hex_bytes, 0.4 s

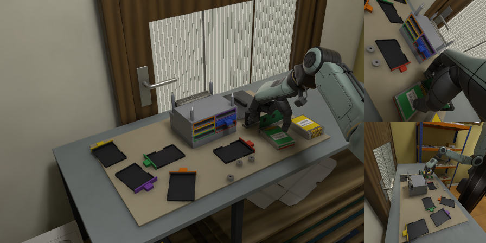R 234 581 899, 9 98 16, -81 -2 59, 50, tips 19 9 149, 20 103 150, 7 52 89, -14 49 80. Base. Camera 654, -3 53 85, 100 6 0

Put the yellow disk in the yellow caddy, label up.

68B6BA8556B36C82EC916800800800800800800800800800800800800800800800
